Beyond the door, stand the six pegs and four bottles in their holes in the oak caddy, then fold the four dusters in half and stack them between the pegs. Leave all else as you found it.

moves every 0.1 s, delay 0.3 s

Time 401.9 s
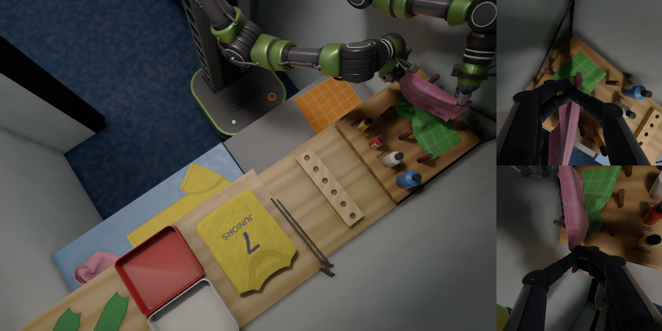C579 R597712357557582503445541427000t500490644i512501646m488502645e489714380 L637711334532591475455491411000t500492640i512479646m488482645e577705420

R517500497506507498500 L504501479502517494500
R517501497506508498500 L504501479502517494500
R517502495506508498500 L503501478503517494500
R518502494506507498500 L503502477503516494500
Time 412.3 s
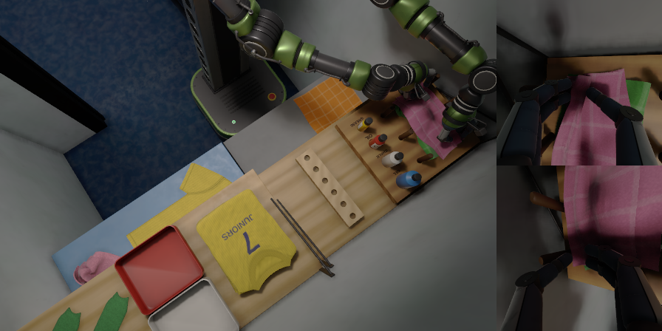C579 R629746360561579505432556453022t500480645i512519646m488519646e502706382 L652748322542588476418525448024t500521645i512479646m488480646e586690410

R497493501 L497493501
R495487500 L496487502
R493479500 L495479502
R492473499 L494473501
R490470498 L493469499499500500500
R489470496 L491468497498500501500
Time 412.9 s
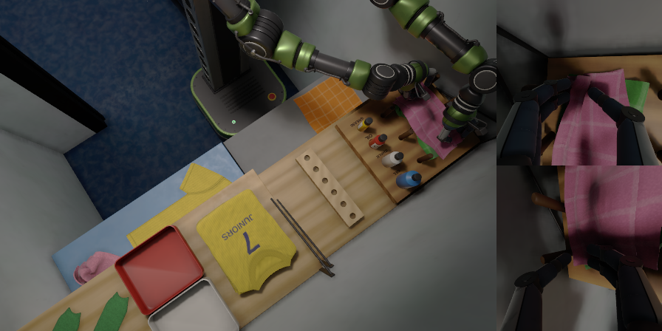C579 R628744360561579505432556453023t500480645i512519647m488519647e501707382 L652746323542588476418525448026t500522646i512479646m488479647e585691411

R488472494 L489469494497500502500
R487472493 L488470492497500503500
R487472492499499500500 L487470490497500504500
R486472492 L487470490496500504500
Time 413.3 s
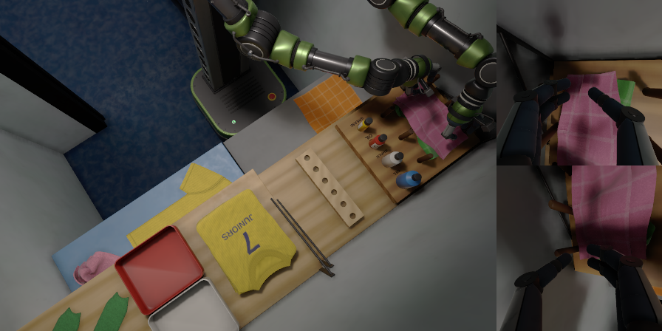C579 R625735360561579505432556453023t500480645i512519647m488519647e499708382 L650736322541588475418523448026t500522646i512479646m488479647e584691411

R486473491 L486470490496500504500
R486473491 L486471490496501503500
R486473491500499500500 L486470490496501503500
R486474492 L486471490496501503500
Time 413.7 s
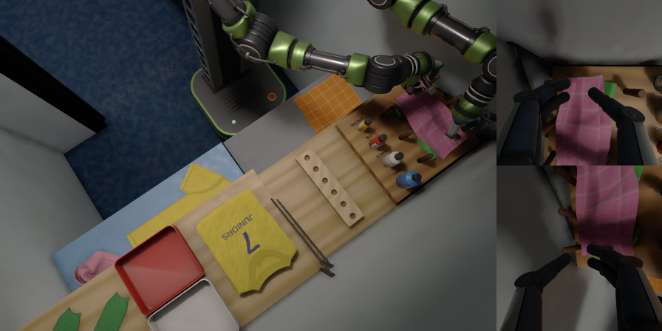C579 R622726357561579505432556452023t500480645i512519647m488519647e497709381 L647727319537588471417518447026t500522646i512479646m488479647e584690409

R488477492 L488475491497500503500
R490482494 L490480493497500502500
R494488497499500499500
R496494499 L496494499499500501500
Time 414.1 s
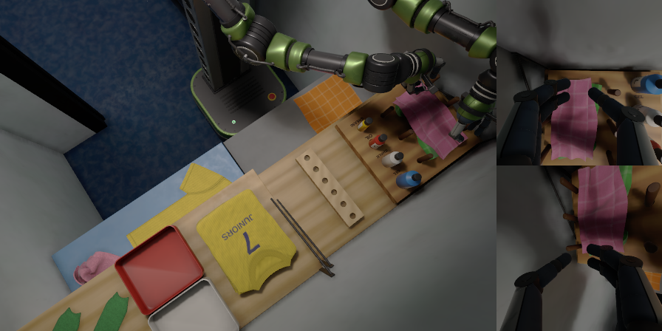C579 R618717354561579505433556451023t500480645i512519647m488519647e497709379 L643718315534588467416513447026t500522646i512479646m488479647e584688407

hold
R498499501500500500500
hold
hold
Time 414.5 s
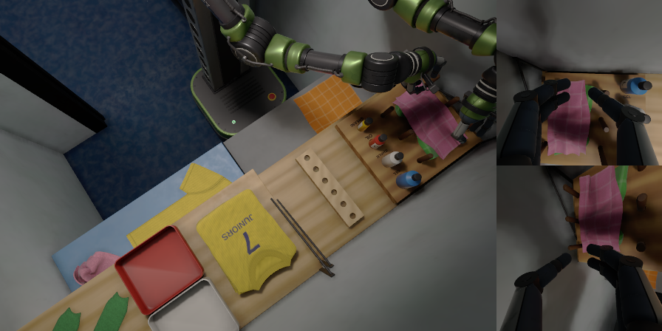C579 R616714352562578505433556451023t500480645i512519647m488519647e496709378 L641714313533588465416510447026t500522646i512479646m488479647e584687407

R494498502499498500500t500492500i500508500m500508500 L498498505500497501500t500508500i500492500m500492500
R490497504498497500500t500486500i500514500m500514500 L498497511499493502500t500512500i500488500m500488500
R483496507496495501500 L497496519498488504500
R478496510495494501500 L496495524497485506500
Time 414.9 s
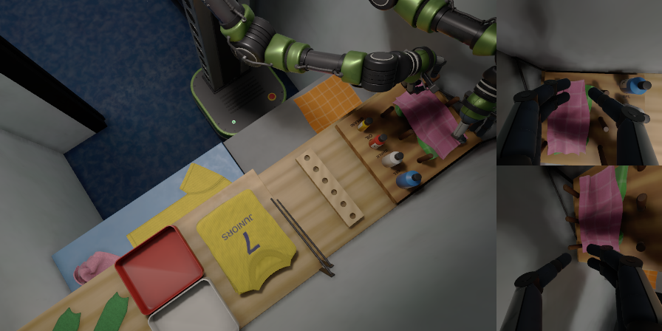C579 R616714352562579505433556451026t500478645i512521647m488521647e496709378 L641714314532588465416510446029t500524646i512477646m488478647e584687407

R475496511494493502500 L495494527497482507500
R474496509493492502500 L494495528497481507500
R475497507492491502500 L493496527497480507500
R476497505492491502500 L492497526497480507500
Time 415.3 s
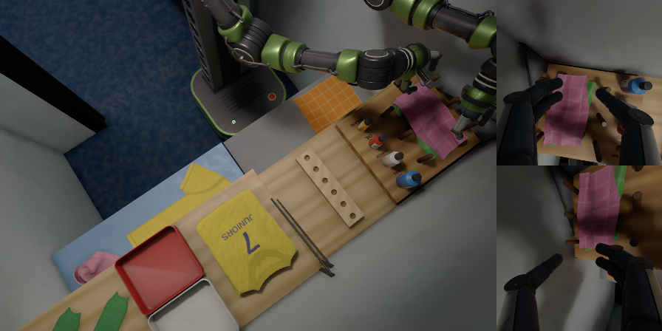C579 R610713355561579505436552444050t500466645i512533647m488533647e493711379 L640713320532589468425503434049t500534646i512467647m488467647e583694412

R476497504492491502500 L492496525497480506500
R476497504493491503500 L491496525497481506500
R476497505492491503500 L491496526497481506500
R477497505492491502500 L491497526497481507500
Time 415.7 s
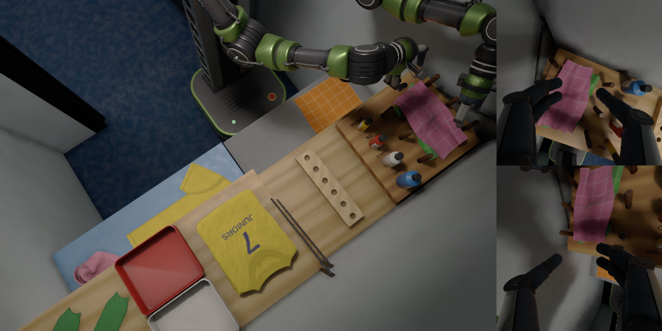C579 R602712357559581503441545433051t500466645i512533647m488533647e490713380 L638712329532591472442495419050t500534646i512467647m488467647e579701417

R477497505492491502500 L491497526497480507500
R477498504491491502500 L491497526497481506500
R478498504490491502500 L490498525498481505500
R479499504488492502500 L489499525498483504500
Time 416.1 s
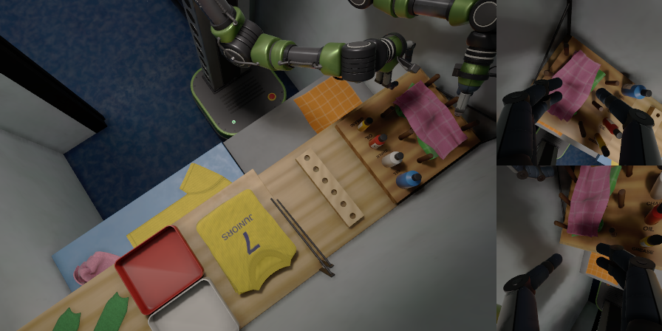C579 R595712358556583502447537424051t500466645i512533647m488533647e488715380 L636711338531592476462488408050t500534646i512467647m488467647e576707422

R480499504486493501500 L487500525498484503500
R481500504483493501500 L485500525498486502500
R482501503481494500500 L484501526499487501500
R483501503480494500500 L484501526499488501500
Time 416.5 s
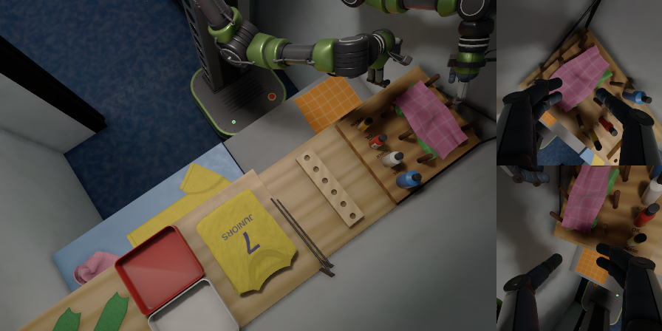C579 R588711359555583496454526415051t500466645i512533647m488533647e486716382 L633711346530593479482484403050t500534646i512467647m488467647e572712427

R483501503480494500500 L484501526499488501500
R483501503480494500500 L484501525499488501500
R483501503480494500500 L484501525499487500500
R483502503480494500500 L484501525499487500500
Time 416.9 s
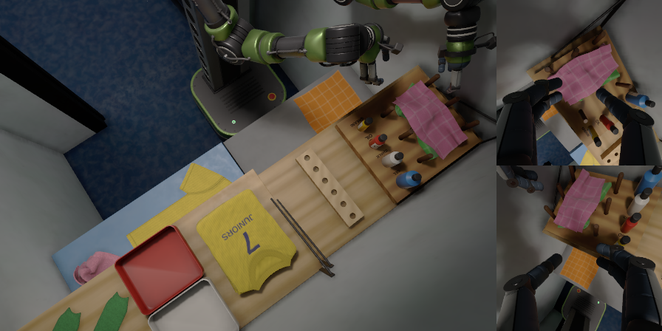C579 R583712360556581482461506408051t500466645i512533647m488533647e482719385 L628711354532593482496482402050t500534646i512467647m488467647e566717432

R483502503480494500500 L484501525499487500500
R483502503480493500500 L484502525499488501500
R483504504481493500500 L484503526498488501500
R483506504481493500500 L483506526498489501500
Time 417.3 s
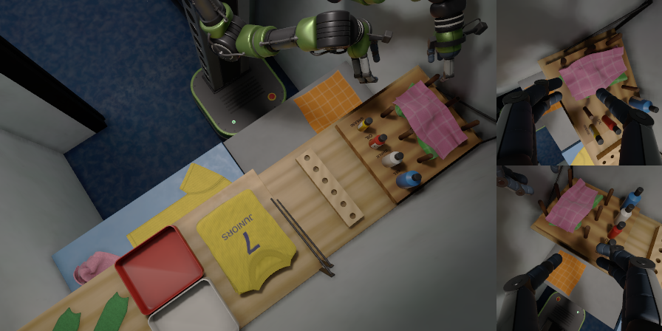C579 R578712360558575468467485407051t500466645i512533647m488533647e478722390 L623712362534593485511480403050t500534646i512467647m488467647e560721437

R483513506483492502500 L482513527497490500500
R482521508485491503500 L480520528496492500500
R482530510488489505500 L478530530495494500500
R483538512489487506500 L477537531494496499500
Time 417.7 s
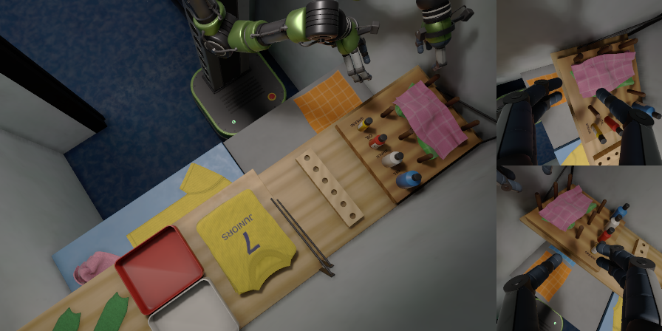C579 R573714361561567457475465410051t500466645i512533647m488533647e471725394 L618714371535593487524478405050t500534646i512467647m488467647e554724444

R483542513490486507500 L476542532493497499500
R483544513491486508500 L476544532493497499500
R484546513493487509500 L477546531494497501500
R486547514494489509500 L479548528496497502500
